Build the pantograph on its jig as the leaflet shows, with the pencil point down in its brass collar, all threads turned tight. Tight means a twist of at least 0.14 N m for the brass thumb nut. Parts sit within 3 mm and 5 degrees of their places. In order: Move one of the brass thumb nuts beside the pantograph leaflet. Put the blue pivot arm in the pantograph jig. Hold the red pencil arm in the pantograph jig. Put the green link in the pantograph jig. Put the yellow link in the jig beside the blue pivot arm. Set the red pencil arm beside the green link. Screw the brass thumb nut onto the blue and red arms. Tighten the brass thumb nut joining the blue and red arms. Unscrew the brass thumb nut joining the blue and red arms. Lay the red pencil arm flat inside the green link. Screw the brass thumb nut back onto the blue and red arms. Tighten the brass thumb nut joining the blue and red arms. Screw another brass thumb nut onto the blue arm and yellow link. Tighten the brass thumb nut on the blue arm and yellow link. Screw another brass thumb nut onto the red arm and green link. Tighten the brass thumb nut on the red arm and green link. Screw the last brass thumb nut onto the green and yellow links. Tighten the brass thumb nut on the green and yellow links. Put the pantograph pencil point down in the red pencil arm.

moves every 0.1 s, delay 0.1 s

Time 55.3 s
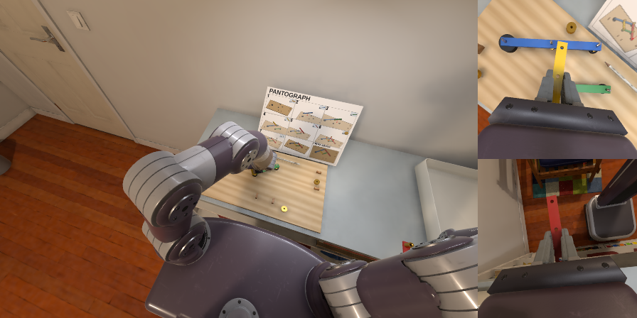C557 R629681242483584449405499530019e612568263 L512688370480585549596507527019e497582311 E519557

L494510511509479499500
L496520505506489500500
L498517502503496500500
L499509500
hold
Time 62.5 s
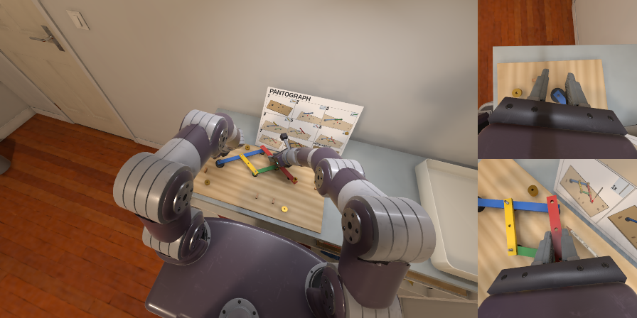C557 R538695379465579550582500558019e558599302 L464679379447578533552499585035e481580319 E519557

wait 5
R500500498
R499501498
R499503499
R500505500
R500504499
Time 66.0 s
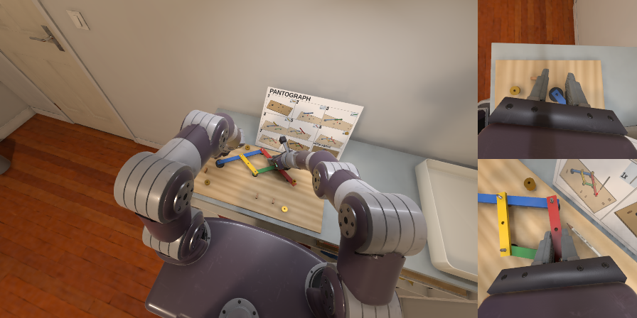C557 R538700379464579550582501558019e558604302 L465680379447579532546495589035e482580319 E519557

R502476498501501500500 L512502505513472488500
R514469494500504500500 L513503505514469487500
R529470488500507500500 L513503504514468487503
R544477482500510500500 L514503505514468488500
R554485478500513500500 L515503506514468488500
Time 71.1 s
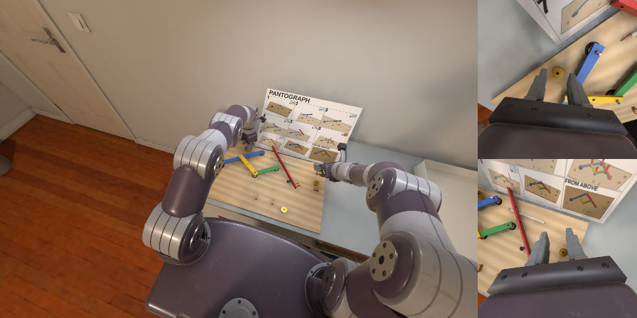C557 R587682360487579560598501519034e575584284 L508701401499600501545501411041e490607345 E519557

L499509500e502505505
L500504500e502503503
Le501501502
L500499499
hold
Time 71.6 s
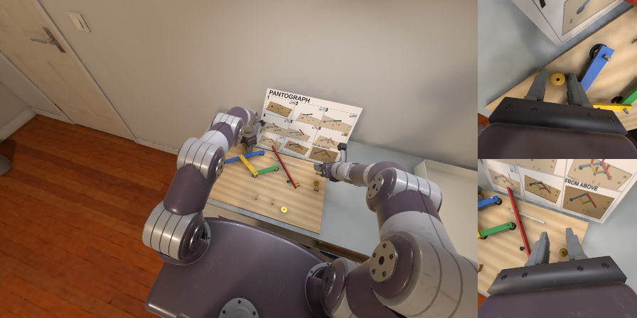C557 R587682360487579560598501519034e575584284 L508706401499600501545502411041e491609346 E519557

L499499499500500500460
hold
hold
hold
L500497499
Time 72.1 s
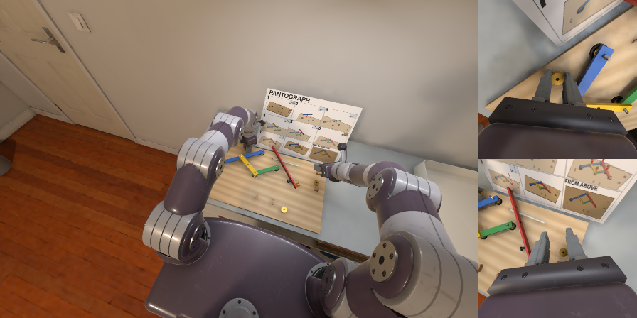C557 R587682360487579560598501519034e575584284 L508706401499600501545502411025e491609346 E519557

L500487499
L500476498
L500468498
L500468498
L500477499
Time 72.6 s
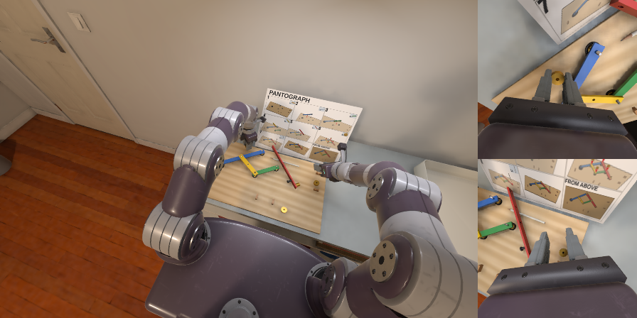C557 R587682360487579560598501519034e575584284 L508698401499600502545502411025e491601346 E519557

L500489499
hold
hold
hold
hold
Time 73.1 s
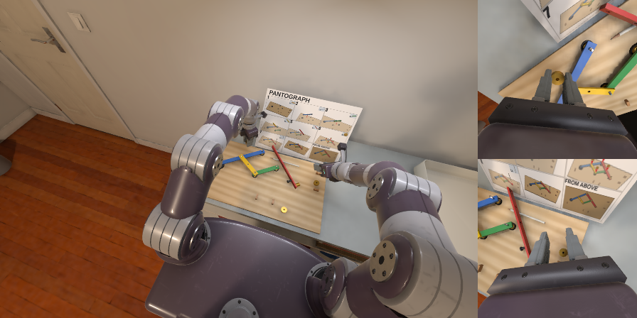C557 R587682360487579560598501519034e575584284 L508693401499600501545502411025e490597345 E519557

L509498495500497500500
L520497492500493500500
L526496490500491500500
L527496489500491500500
L527497489500491500500
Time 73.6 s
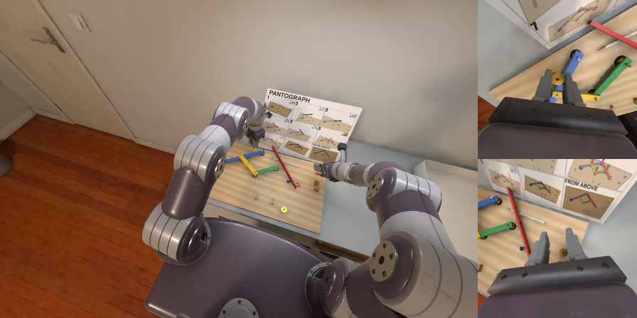C557 R587682360487579560598501519034e574584284 L516692399499600501554502416025e494597344 E519557

L526498490500492499500
L521506492500494499500
L513513495500496500500
L506513497500497500500
L501507498
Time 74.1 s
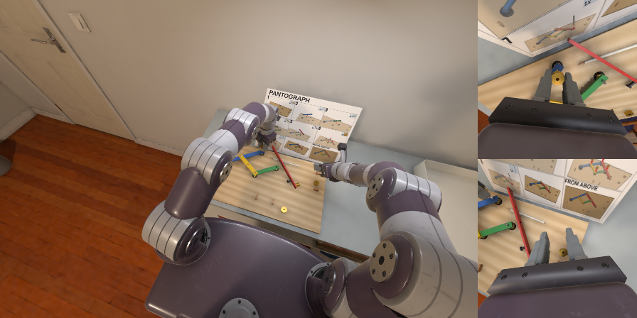C557 R587682360487579560598501519034e574584284 L527695395498600501563502422025e501600342 E519557

L499502499
R499499499 L499500499
hold
hold
L499502500
L499505500
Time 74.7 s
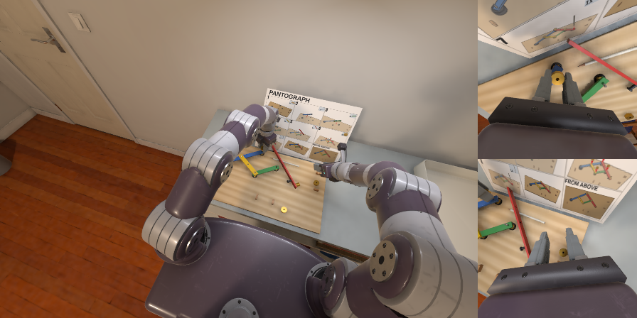C557 R587682360487579560598501519034e574584284 L528696395499600501564502423025e501602342 E519557

L499506500
L499505499
hold
L499504498
hold
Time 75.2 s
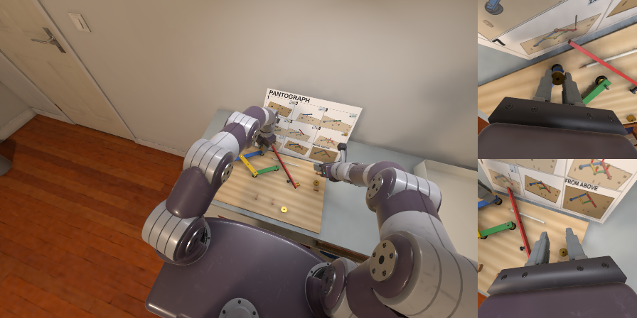C557 R587682360487579560598501519034e575584285 L527699395499600501564502423024e501604342 E519557

Le500497502
L499501499
hold
L499501499500504500500
L499501499501523500500
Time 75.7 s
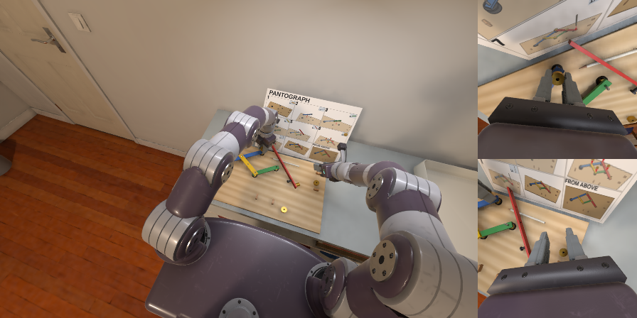C557 R587682360487579560598501519034e575584285 L527699396499600501564502423023e501604343 E519557

L499501499500544500500
L499501499500556500500
L499501499500558500500
L499501499500559500500
L499501499500558500500
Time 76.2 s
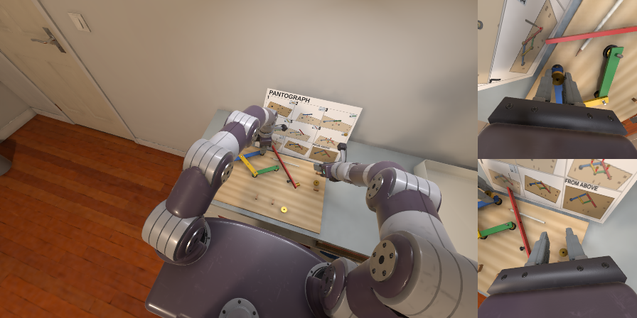C557 R587682360487579560598501519034e575584285 L527699396500600502496502400023e501603343 E519557

L499501499500558500500
L499501499500558500500
L499501499500559501500
L499500500501559500500
L499500500501558500500
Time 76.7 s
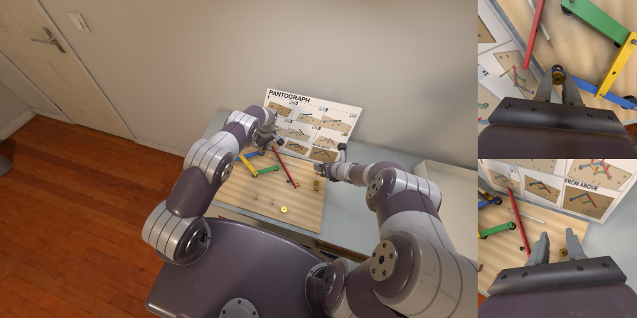C557 R587682360487579560598501519034e575584284 L527699396499600501412500453023e501604343 E519557

L499500499500558500500
L499500499500558500500
L499500499500558500500
L499500499501557499500
L500500499501558500500
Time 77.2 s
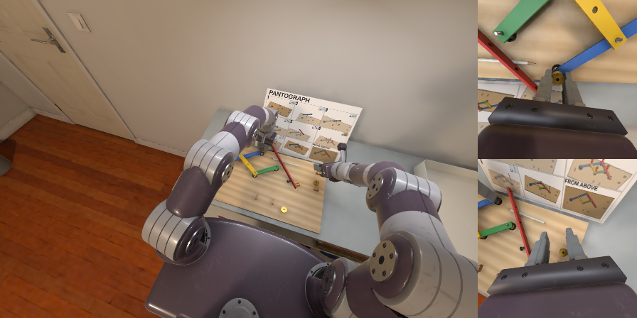C557 R587682360487579560598501519034e574584284 L527699396499600501415499553023e501604343 E519557

L499500499500558500500
L499500499500558500500
L499500499500557500500
L499500499501557500500
L499500499501558500500
